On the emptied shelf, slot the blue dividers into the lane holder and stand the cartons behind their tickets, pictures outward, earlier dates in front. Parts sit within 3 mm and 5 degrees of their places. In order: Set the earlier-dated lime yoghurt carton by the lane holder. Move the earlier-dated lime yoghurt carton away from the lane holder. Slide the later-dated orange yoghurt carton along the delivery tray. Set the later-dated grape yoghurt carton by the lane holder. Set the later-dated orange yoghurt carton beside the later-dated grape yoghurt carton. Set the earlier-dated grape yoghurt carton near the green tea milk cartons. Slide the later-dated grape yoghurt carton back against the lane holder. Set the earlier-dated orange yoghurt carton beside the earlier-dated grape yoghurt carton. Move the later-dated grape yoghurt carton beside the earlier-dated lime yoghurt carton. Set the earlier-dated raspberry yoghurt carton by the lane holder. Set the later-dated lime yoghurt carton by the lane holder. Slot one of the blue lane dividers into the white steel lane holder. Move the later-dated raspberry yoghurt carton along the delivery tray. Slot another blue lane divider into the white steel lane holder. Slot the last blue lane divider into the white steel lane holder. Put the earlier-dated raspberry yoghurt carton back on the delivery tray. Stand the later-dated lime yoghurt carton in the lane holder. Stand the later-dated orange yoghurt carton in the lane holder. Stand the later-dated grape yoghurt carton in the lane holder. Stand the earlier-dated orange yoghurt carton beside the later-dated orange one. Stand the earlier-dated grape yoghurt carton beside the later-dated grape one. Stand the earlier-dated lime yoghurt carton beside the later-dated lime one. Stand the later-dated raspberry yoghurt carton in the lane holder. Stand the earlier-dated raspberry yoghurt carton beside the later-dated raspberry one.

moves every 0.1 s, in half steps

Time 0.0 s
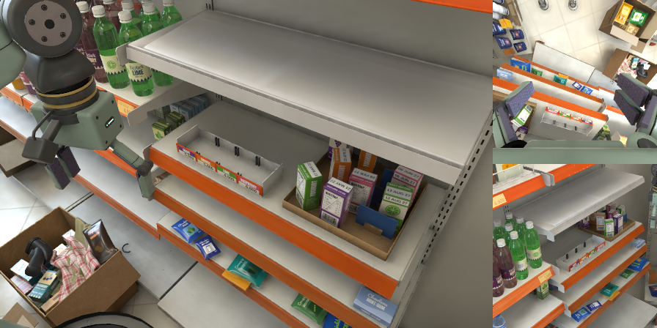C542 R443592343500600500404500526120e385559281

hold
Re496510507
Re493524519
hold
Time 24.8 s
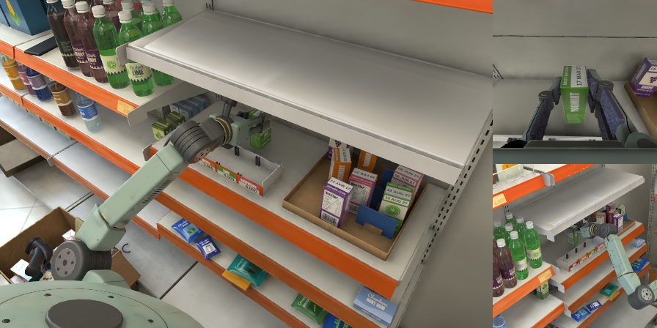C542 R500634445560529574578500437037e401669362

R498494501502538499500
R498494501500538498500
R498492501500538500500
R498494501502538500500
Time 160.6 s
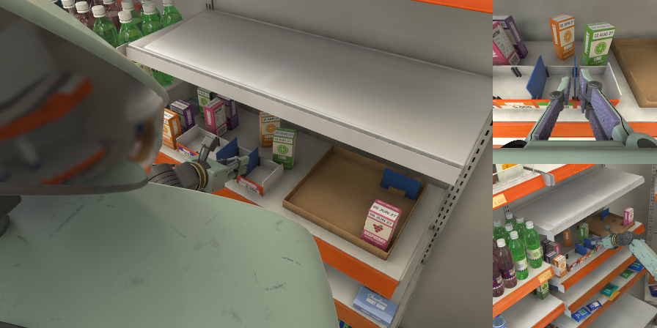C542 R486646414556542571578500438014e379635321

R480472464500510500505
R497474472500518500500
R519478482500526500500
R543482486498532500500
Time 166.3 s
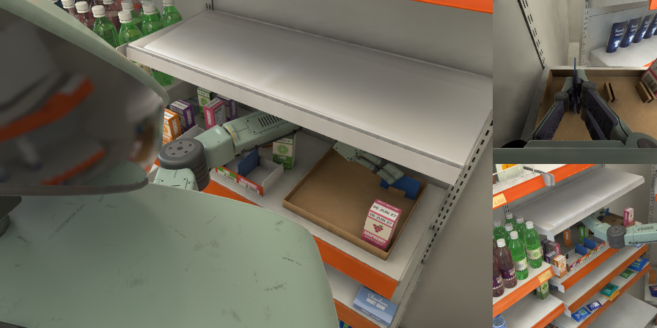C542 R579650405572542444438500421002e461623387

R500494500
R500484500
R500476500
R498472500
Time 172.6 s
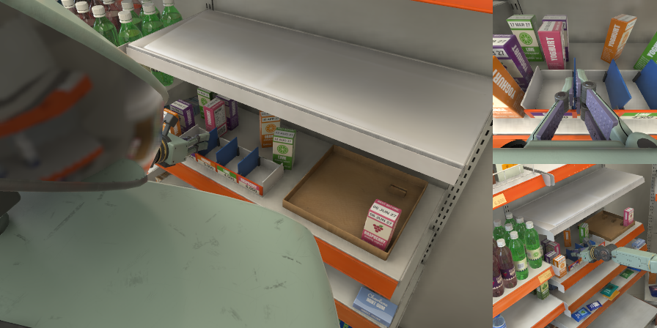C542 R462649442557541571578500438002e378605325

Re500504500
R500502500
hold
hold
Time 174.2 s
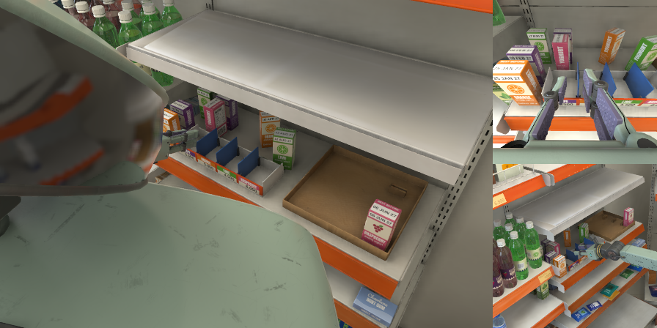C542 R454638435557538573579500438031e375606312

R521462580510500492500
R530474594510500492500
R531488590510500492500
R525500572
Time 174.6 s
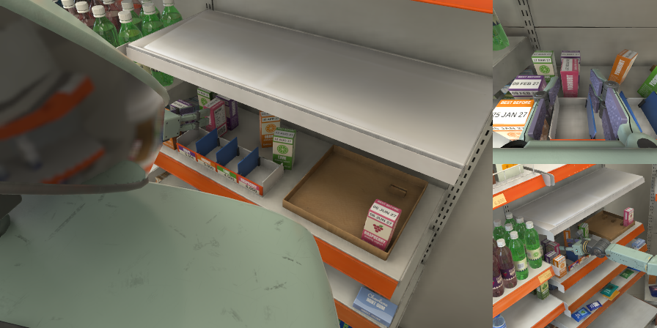C542 R460634453559531574578500438048e378611327

R518510550
R508508525
hold
hold
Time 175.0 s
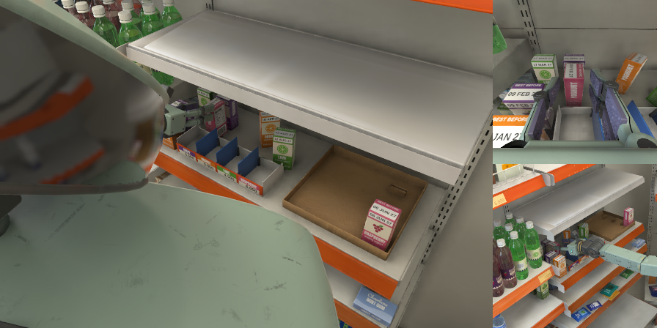C542 R462635458559530575578500438048e381612334

R500500500
R503504505
R512512517502500499500
R521520532
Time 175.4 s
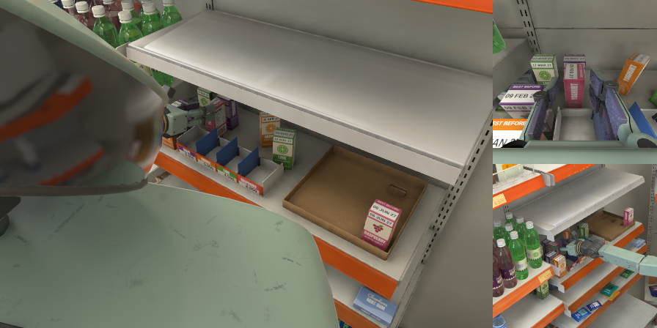C542 R463636460559529575578500438048e381612335

R527526540
R528524538
R520520526
R513512516
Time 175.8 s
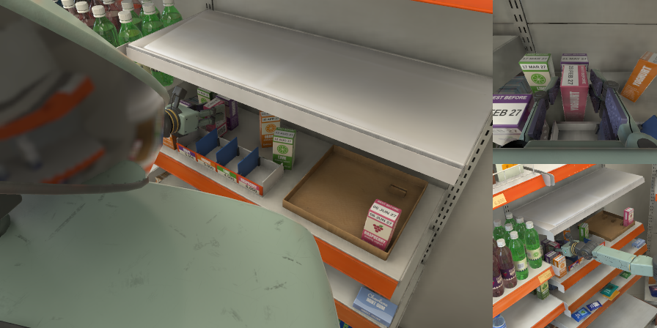C542 R468641467559529575578500438048e385614343

hold
R501500502
hold
R500500500500500500487
hold
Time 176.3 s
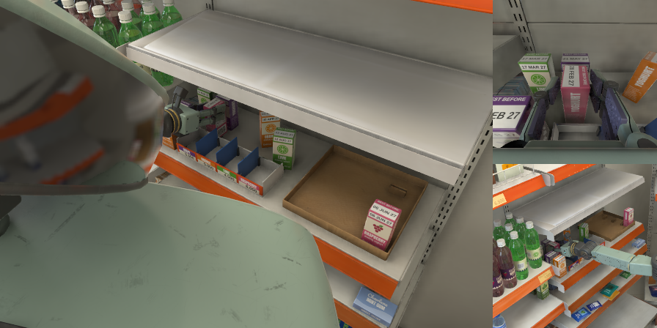C542 R468641467559529575578500438048e386614344

hold
hold
hold
hold
R500496500
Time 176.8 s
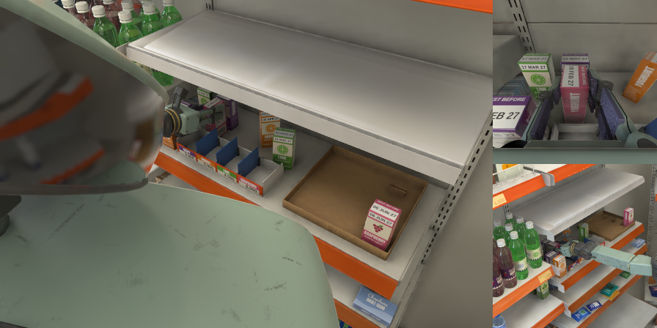C542 R469641467559529575578500438037e386614344

R499484498
R499470496500498498500
R498462491502498499500
R496466491502498499500
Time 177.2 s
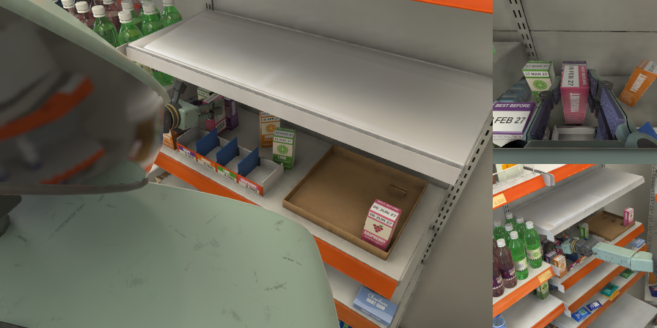C542 R468636466559528576579500439037e386609343

R495480495
R499492498
hold
hold
R514494487505500497500e500482498
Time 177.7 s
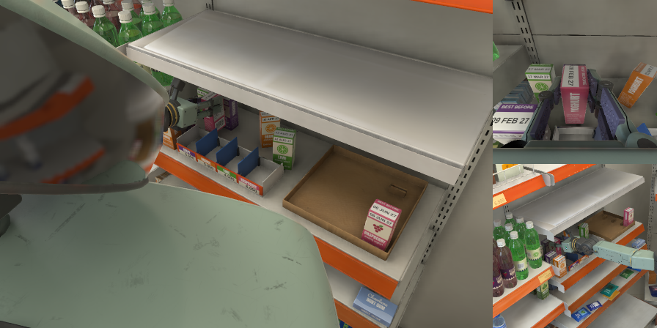C542 R468634466559528576579500439037e385607342

R530490472508500494500e490526491
R547480452510502492500
R545472443513498491500e495664472
R537462437512496493500e500644467
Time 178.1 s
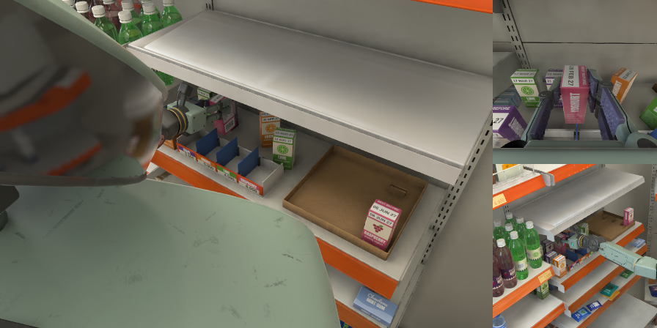C542 R476631457560520578579500439037e384623338

R524460438508496494500e503590470
R518460437503496497500e501550473
R518466437500494500500e501534480
R526474437497494503500
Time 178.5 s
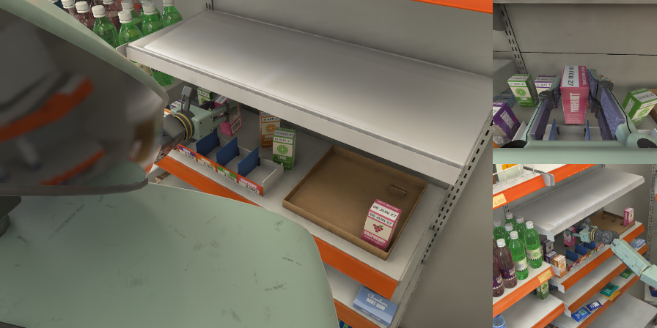C542 R480623444557517581582500443037e384637333

R535478435497494503500
R537486443495494503500
R529494460498494501500
R518498480
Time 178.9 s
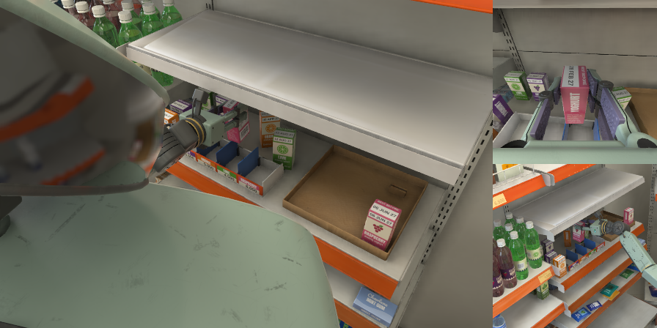C542 R486620433552520583585500447037e386642334

hold
R502500500
hold
hold
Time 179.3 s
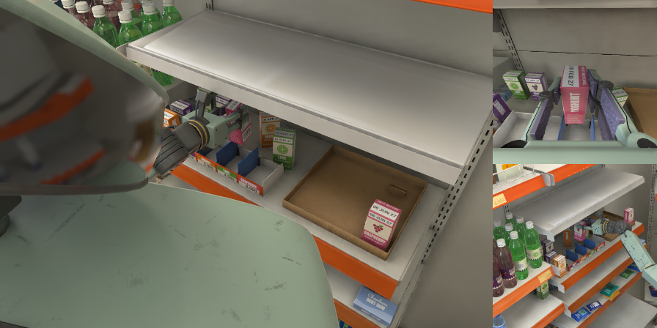C542 R487620432552520583585500447037e386643334

R500498500
hold
Re495492503
hold
Re496500507
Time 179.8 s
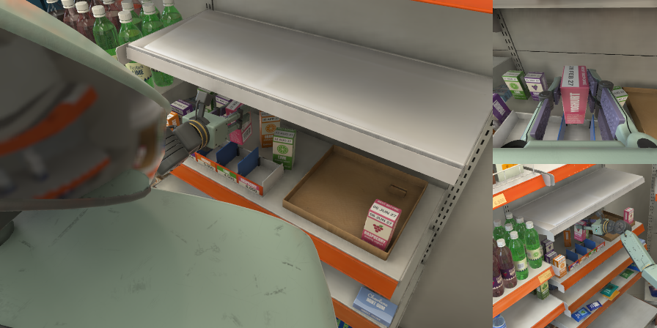C542 R487620432552520583585500447037e386642334

hold
Re498506510
Re498504510
Re498508510
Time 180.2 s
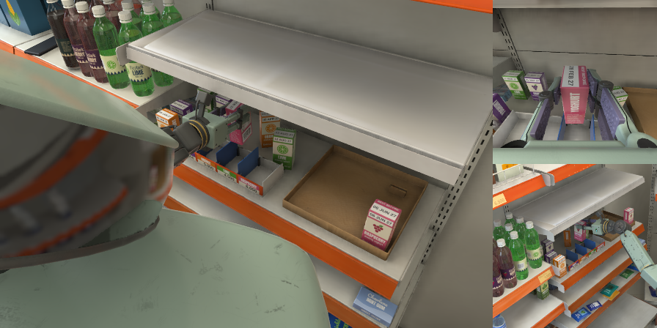C542 R487620432552520583585500447037e385643336

R500496500500500500500e499504510
Re499506510
R500498500e498508510
Re498508510
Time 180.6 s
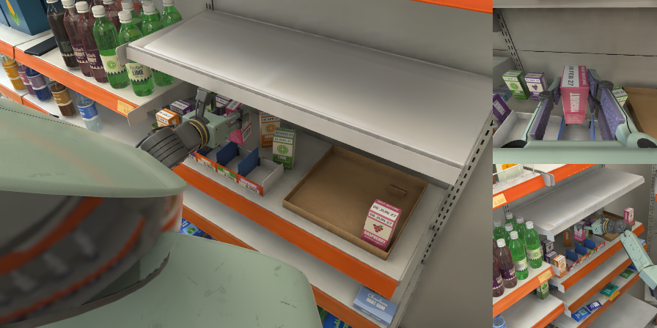C542 R487620432552520583585500447037e385644338

Re499508510
Re498508508
Re500508508
Re500510508
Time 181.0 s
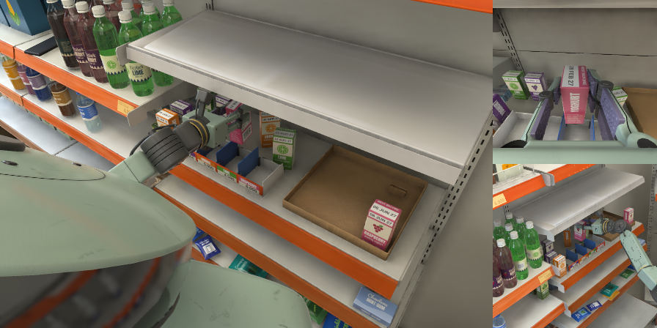C542 R487620432552520583585500447037e384645340

Re500510508
Re502510509
Re500510508
Re502510509
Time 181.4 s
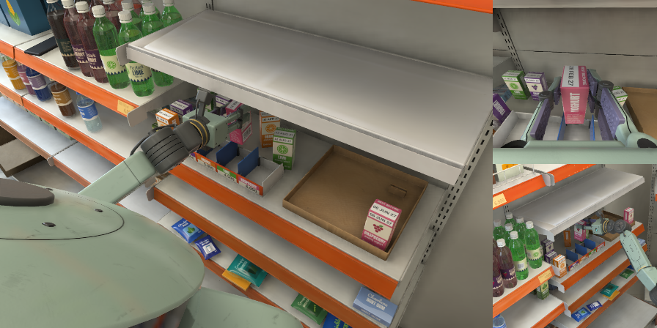C542 R487620432552520583585500447037e385647341

Re502514507
Re504512507
Re502506500
Re502506500
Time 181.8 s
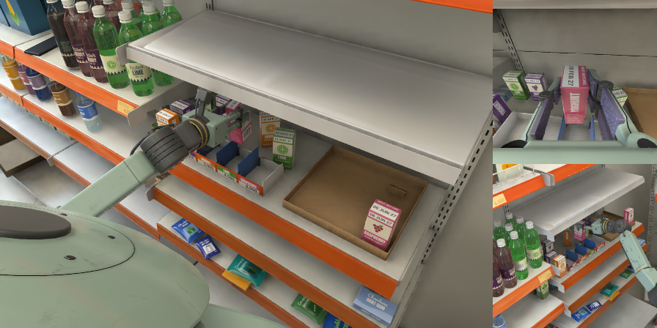C542 R487619432552520583585500447037e385649342

Re503512503
Re507514506
Re507516506
Re507516506
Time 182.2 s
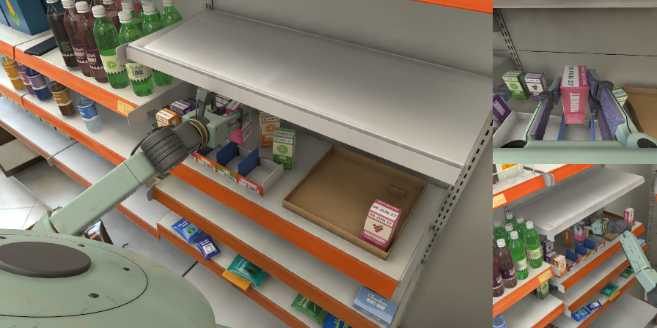C542 R487620432552520583585500447037e386651343

Re507516504
Re507516504
Re507516504
Re507516504
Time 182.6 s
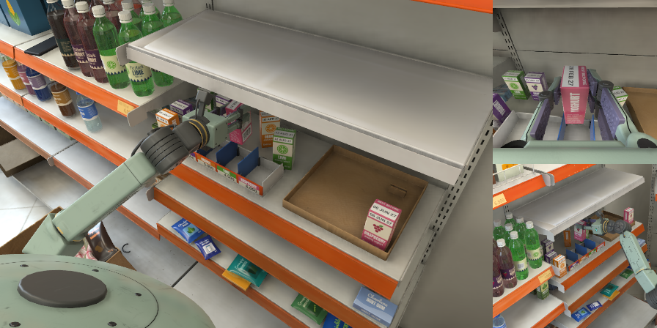C542 R487620432552520583585500447037e388654344

R500500498e507514504
Re506512501
Re506510501
hold
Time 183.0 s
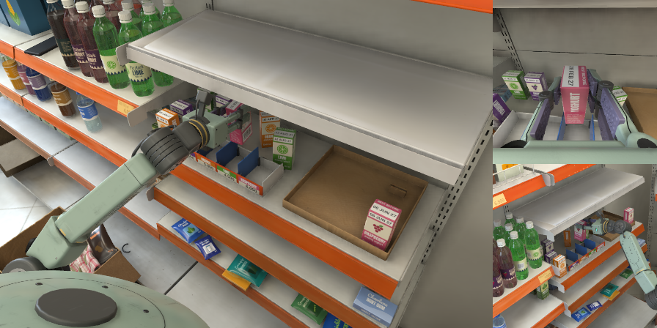C542 R487620432552520583585500447037e389657345

Re503508503
Re503508503
Re504508501
hold
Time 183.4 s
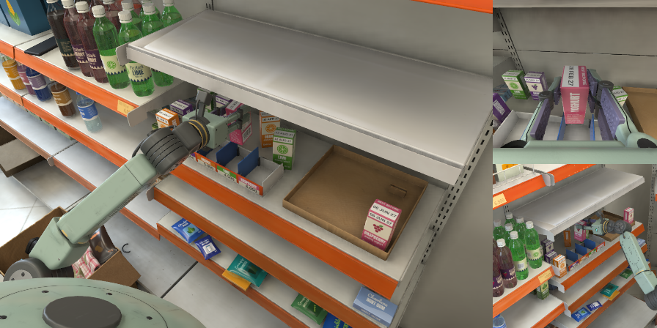C542 R487620432552520583585500447037e390658345

hold
hold
hold
hold
hold
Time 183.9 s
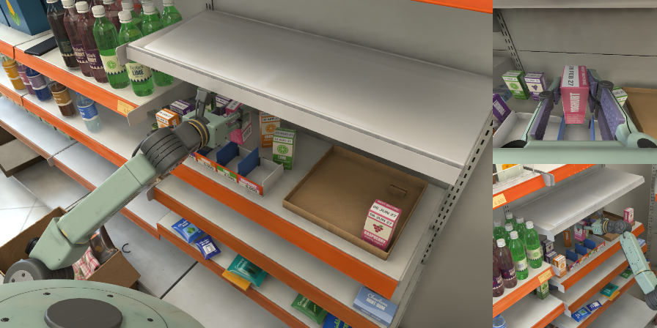C542 R487620432552520583585500447037e390658345

R515500483498498500500
R532502465496494501500
R554504441495492503500
R568510428495488505500
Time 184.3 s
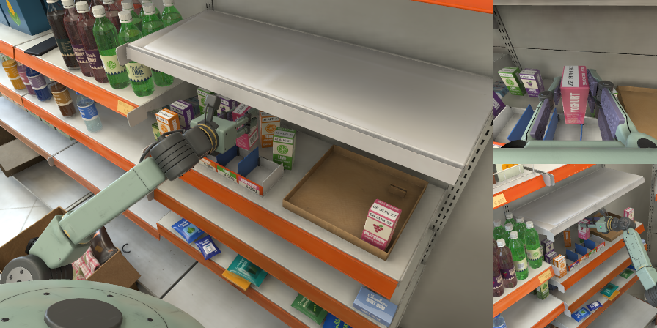C542 R493620426549523584586500450037e391653344

R577514423495488503500
R579518425495488503500e548440522
R580522427495486503500e564462555
R581526426496486501500e584482583
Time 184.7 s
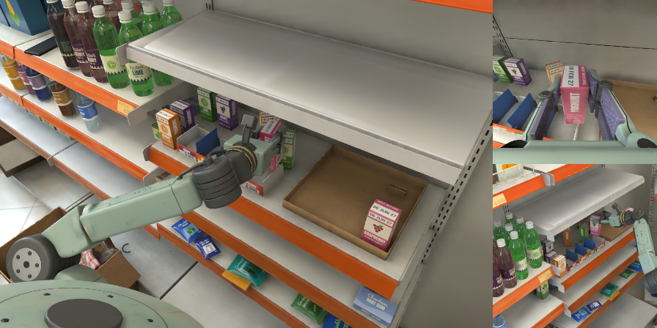C542 R509624410540527588591500458037e400641349

R578530427496486501500e600490593
R573534432498488501500e608494587
R559536445498490501500e596496568
R541538461498492500500e568492540
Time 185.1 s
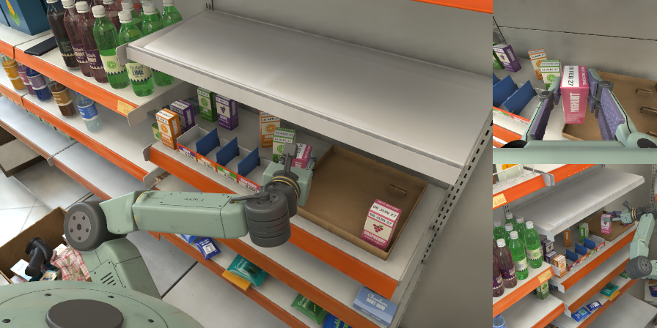C542 R523631396532529590594500466037e420639366

R522542477
R508542492500498500500
R502536499
R500524500
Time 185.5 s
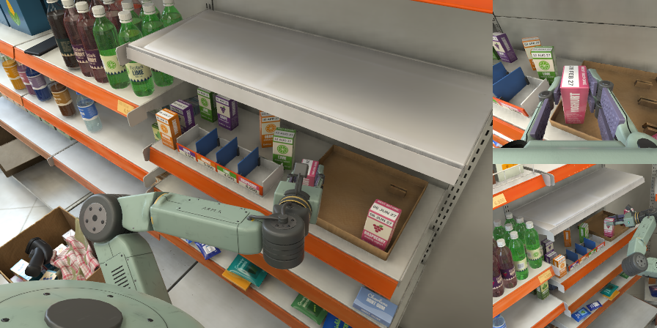C542 R526639393530529591595500469037e425639368

R500510500
hold
hold
R500500500500500500508
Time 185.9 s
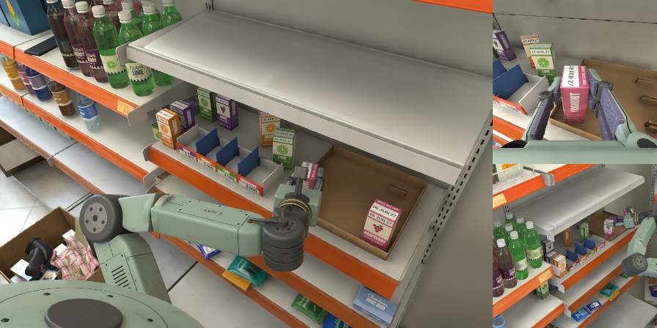C542 R526640394530529591595500468037e424640369

hold
hold
hold
R496496491
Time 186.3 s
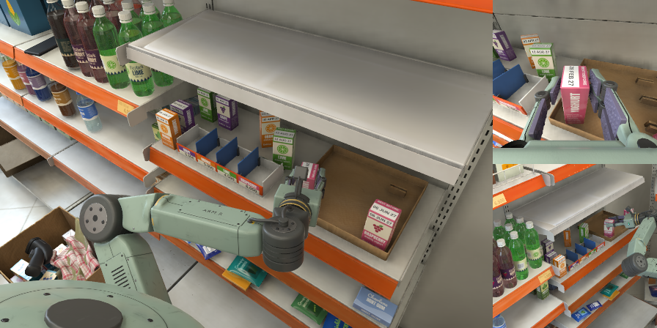C542 R526640393530529591595500469045e424640369

R492488473
R488478464
R490476467
R491476477500504500500
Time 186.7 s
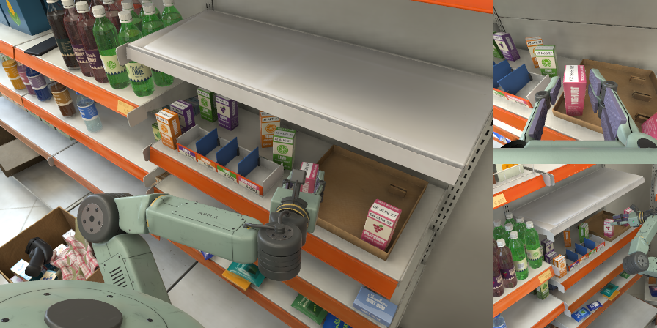C542 R524636387531529591595500468045e425637367

R498474491500508500500
R499470510500510500517
R500466525500510500500
R494468542500510500500
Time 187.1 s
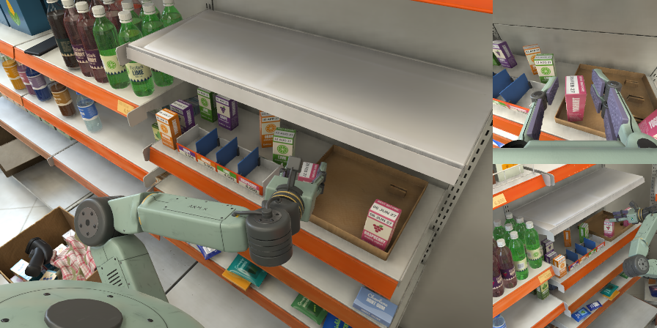C542 R524630389537529588592500462057e422640367

R486474554
R476486572
R464500586502496500500
R458518593500492500500
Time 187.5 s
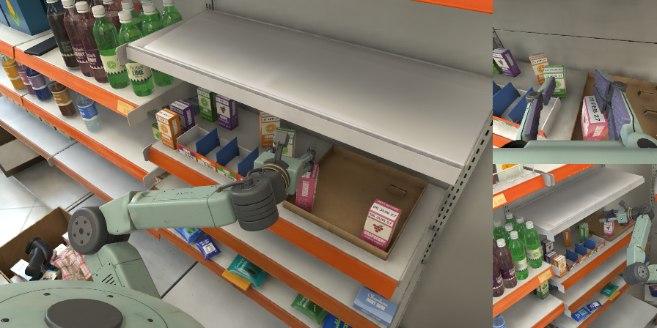C542 R518628405536529588592500462062e416647367

R462530592500492500500
R474536578500492500500
R486532556500492500500
R495522536
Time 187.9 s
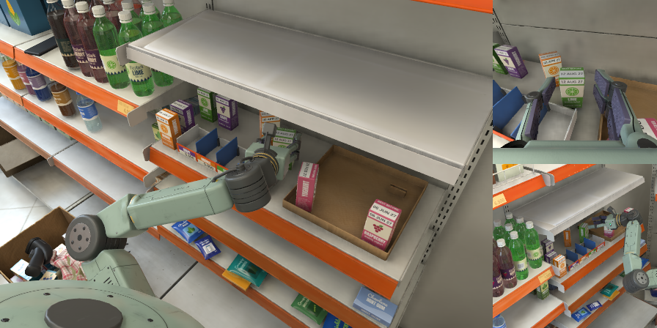C542 R514634419532530590594500467062e412654368

hold
hold
R500500498
hold
hold
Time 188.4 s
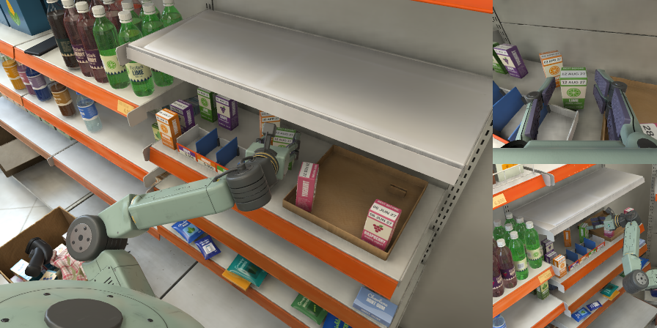C542 R514635420532529590594500467062e412655368

R502510515500498500500
R505520528
R510526542500498500500
R512524544
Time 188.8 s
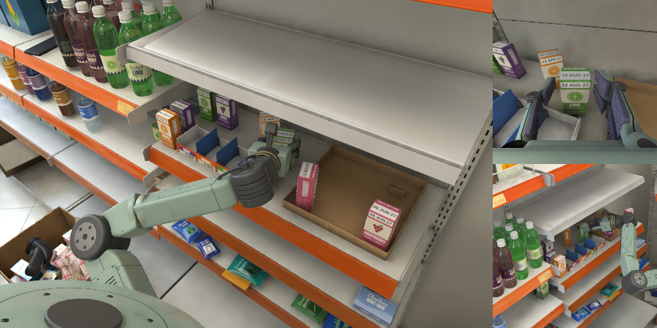C542 R515639427530530591595500468062e413657369

R512520534
R507512520
R502506509
hold
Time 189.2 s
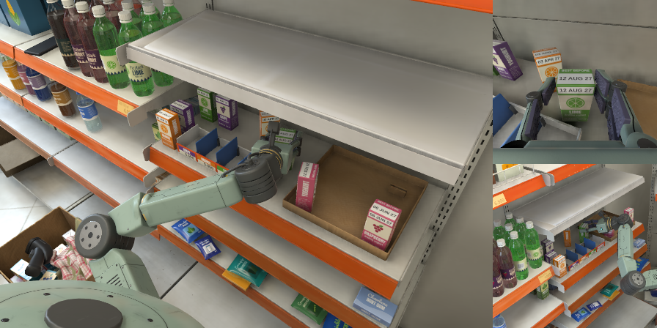C542 R516641431530529591595500468062e415659371

R500500500
R500500500500500500487
hold
hold
